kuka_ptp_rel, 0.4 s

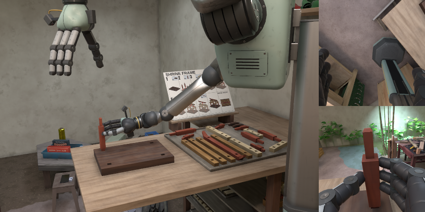R joints 42 32 -80 52 18 29 152, 727 -140 121, 70 70 -15, 70 -71 0, 19, tips 0 -19 144, 23 18 146, 0 18 146, -23 18 146. L joints -15 138 28 121 -66 41 -121, 429 316 485, 0 0 -100, 0 -100 0, 126, tips 0 76 145, 23 -74 147, 0 -74 147, -23 -74 147. Torso joints 927. Base. Camera -80 901 559, 43 -87 -24, -90 -44 -3

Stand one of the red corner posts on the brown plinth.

R: PTP_REL {A1 -0.61, A2 -1.51, A3 0.50, A4 -2.76, A5 0.19, A6 1.53, A7 -0.30}
R: GRIP(4.0)
